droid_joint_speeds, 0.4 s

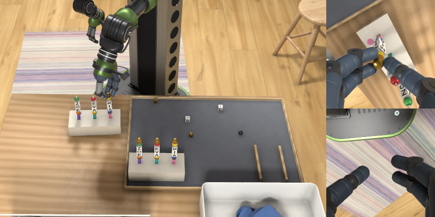R joints -20 -12 37 14 -63 10, 73 -199 641, 0 -1 -100, 100 0 0, 27, tips 0 -23 145, 12 22 147, -12 22 147. L joints 18 8 90 9 -59 167, 567 361 988, 0 -1 -100, 99 12 0, 7, tips 0 13 146, 12 -12 147, -12 -12 147. Torso joints 819. Base. Camera 1330 1181 2102, -54 -42 -73, -63 78 2

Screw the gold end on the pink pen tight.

[0.00, 0.00, 0.00, 0.00, 0.00, 0.00, 0.78, 0.000, 0.000, 0.000, 0.000, 0.000, 0.000, 0.000, 0.000, 0.000, 0.21, 0.19, -0.25, 1.07, -0.73, -1.98, 1.00, 0.000, -0.011, -0.006, 0.000, 0.011, -0.004, 0.000, 0.012, -0.005, 0.000, 0.000, 0.000, 0.000]
